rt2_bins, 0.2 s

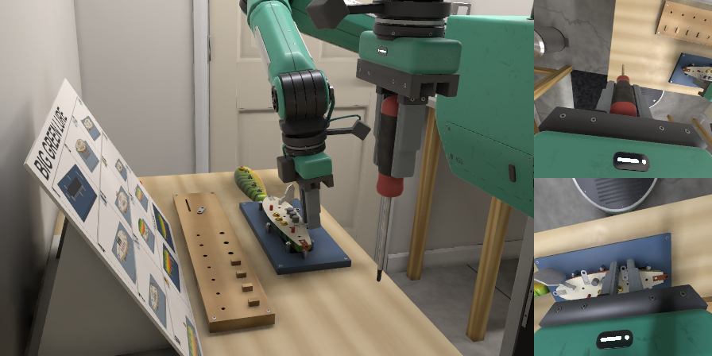R 454 -18 32, -14 0 -99, 1 100 0, 15. L 486 277 230, -1 0 -100, 0 -100 0, 29. Base. Camera 747 725 387, -26 -90 -34, -96 27 3

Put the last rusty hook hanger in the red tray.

0 127 128 135 128 128 128 220 128 128 128 128 128 128 212 128 128 128
